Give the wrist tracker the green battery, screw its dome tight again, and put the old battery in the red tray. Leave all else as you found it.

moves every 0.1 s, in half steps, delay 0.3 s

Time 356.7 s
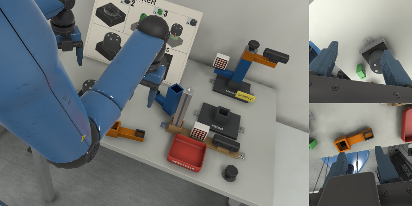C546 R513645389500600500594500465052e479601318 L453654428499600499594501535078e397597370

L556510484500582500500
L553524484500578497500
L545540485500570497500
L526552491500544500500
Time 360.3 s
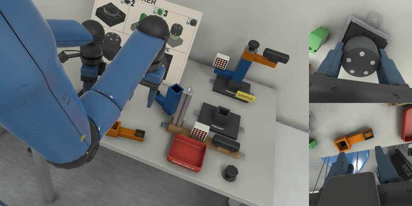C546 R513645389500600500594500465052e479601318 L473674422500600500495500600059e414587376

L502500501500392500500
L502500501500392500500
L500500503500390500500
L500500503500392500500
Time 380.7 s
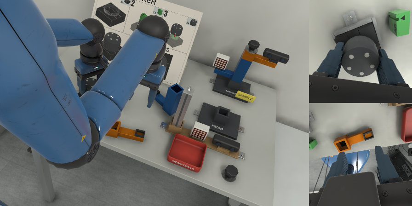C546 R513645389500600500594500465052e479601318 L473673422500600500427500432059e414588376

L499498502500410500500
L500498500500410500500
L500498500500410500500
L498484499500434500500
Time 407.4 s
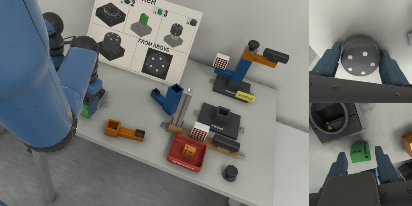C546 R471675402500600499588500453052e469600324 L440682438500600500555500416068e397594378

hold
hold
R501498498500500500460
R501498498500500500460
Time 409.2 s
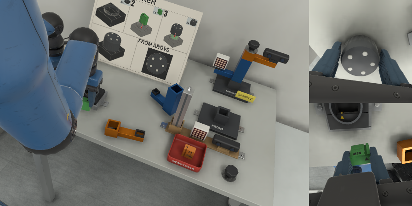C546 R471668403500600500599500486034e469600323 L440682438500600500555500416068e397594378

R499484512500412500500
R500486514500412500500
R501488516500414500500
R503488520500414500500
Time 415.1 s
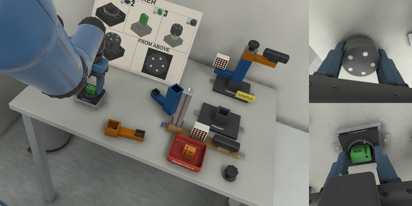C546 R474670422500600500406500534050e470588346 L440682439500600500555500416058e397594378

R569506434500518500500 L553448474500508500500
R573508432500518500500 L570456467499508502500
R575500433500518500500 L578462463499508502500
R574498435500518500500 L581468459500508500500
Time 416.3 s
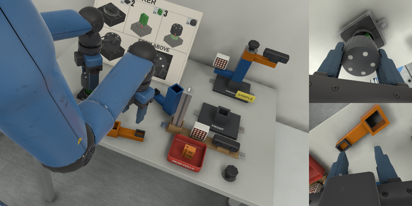C546 R510664390500600501422499563050e478601317 L472664423499600500546500411058e411590374

hold
hold
L500504500501502498500
L501508498
L498510499
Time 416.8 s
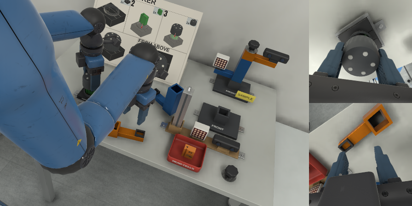C546 R511664389500600501423499564050e478602316 L473664422499600500546500411058e412589374

L498510499
L500510500
L500510500
L500510500
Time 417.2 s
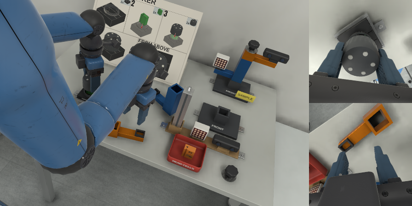C546 R511664389500600501423499563050e478602316 L473666422500600500545500411058e412590374

L500510500
L500510500
L500512500
L498512499
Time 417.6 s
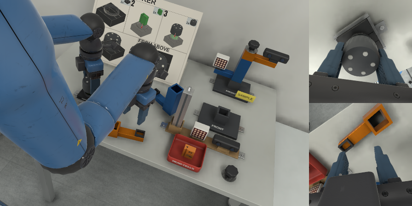C546 R511664389500600501423499563050e478602316 L473669422500600500545500411058e412589374

L500510500
L500510500
L500508500
L500506500
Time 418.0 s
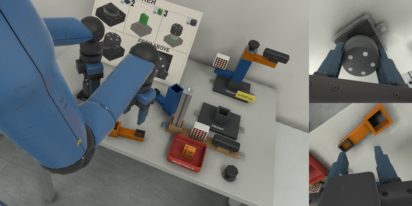C546 R511664389500600501423499563050e478602316 L473671422500600500545500411058e413588375

L500500500
hold
hold
hold
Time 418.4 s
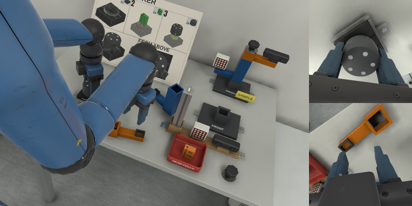C546 R511664389500600501423499563050e478602316 L473673422500600500545500411058e414587376

hold
hold
L500500500500546500500
L500500500500592500500
L500500500500608500500
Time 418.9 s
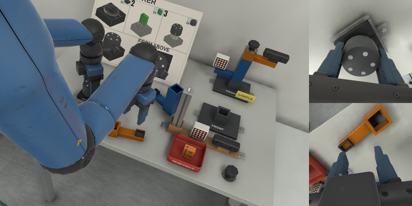C546 R511664389500600501423499563050e478602316 L473673422500600500545500411058e414588376

L500500500500608500500
L500500500500608500500
L500500500500608500500
L500500500500608500500
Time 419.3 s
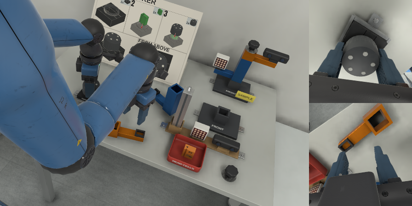C546 R511664389500600501423499563050e478602316 L473673422500600500491500400058e414588376

L500500500500608500500
L500500500500608500500
L500500500500608500500
L500500500500608500500
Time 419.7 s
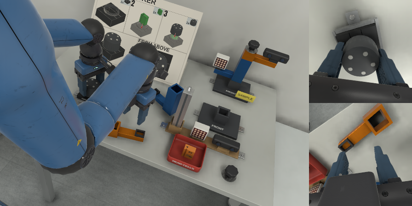C546 R511664389500600501423499563050e478602316 L473673422500600500420500440058e414588376

L500500500500608500500
L500500500500608500500
L500500500500608500500
L500500500500608500500
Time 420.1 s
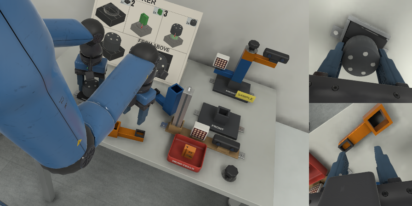C546 R511664389500600501423499563050e478602316 L473673422500600500402500519058e414588376

L500500500500608500500
L500500500500608500500
L500500500500610500500
L500500500500610500500
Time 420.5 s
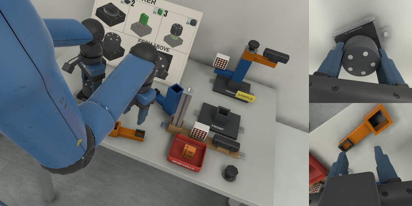C546 R511664389500600501423499563050e478602316 L473673422500600500448500586058e414587376

L500500500501608498500
L500500500501608498500
L500500500500608500500
L500500500500608500500
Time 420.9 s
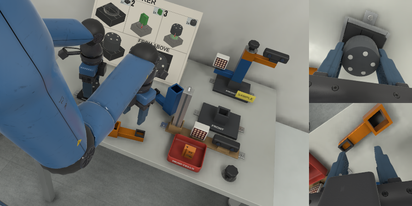C546 R511664389500600501423499563050e478602316 L473673422500600500529500596058e414587376

L500500500501608498500
L500500500501608498500
L500500500500608500500
L500502500500608500500
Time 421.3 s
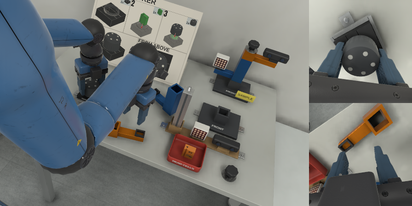C546 R511664389500600501423499563050e478602316 L473673422500600500591500542058e414587376

L500502500501600498500
L500500500501562498500
hold
hold
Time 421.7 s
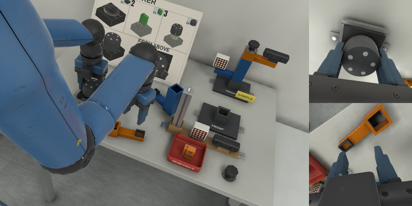C546 R511664389500600501423499563050e478602316 L473673422500600500592500461058e414587376

hold
L500500500500502500510
hold
hold
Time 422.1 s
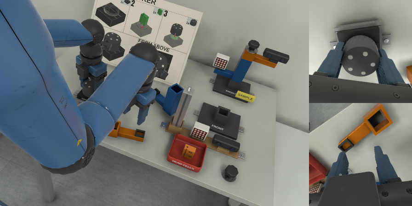C546 R511664389500600501423499563050e478602316 L473673422500600500578500438058e414588376

hold
hold
hold
L500500500500474500500
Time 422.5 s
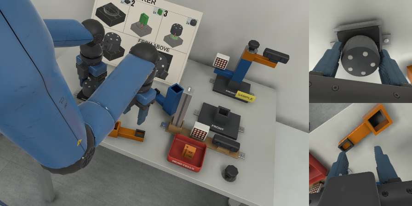C546 R511664389500600501423499563050e478602316 L473673422500600500577500437068e414587376

L500500500500430500500
L500500500500402500500
L498500499500394500500
L498500499500392500500
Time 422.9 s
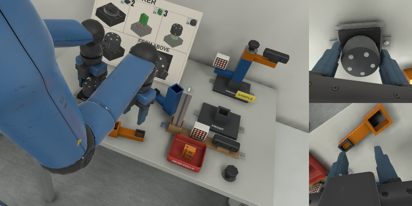C546 R511664389500600501423499563050e478602316 L473673422500600500587500450068e414587376

L500500500500392500500
L500498500500392500500
L500498500500392500500
L498500499500390500500
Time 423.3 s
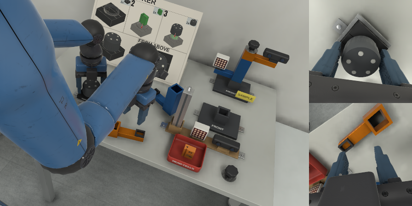C546 R511664389500600501423499563050e478602316 L473673422500600500596500529068e414588376

L500500500500390500500
L501500498498392499500
L500498500498392499500
L498500499500392500500
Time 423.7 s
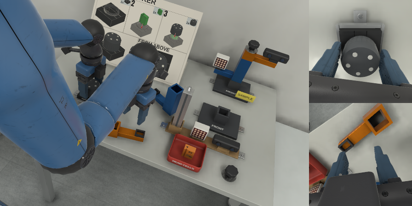C546 R511664389500600501423499563050e478602316 L473673422500600500542500591068e414588376

L500500500500392500500
L500500500500392500500
L500498500500392500500
L501498498500394500500
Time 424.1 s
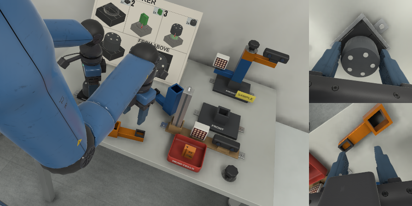C546 R511664389500600501423499563050e478602316 L473673422500600500460500592068e414588376

L500500500500392500500
L500500500500392500500
L500500500498392499500
L500500500498392499500
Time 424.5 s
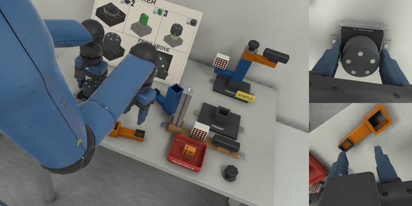C546 R511664389500600501423499563050e478602316 L473673422500600500405500532068e414588376

L498498499500392500500
L498498499500392500500
L500500500500392500500
L500500500500392500500
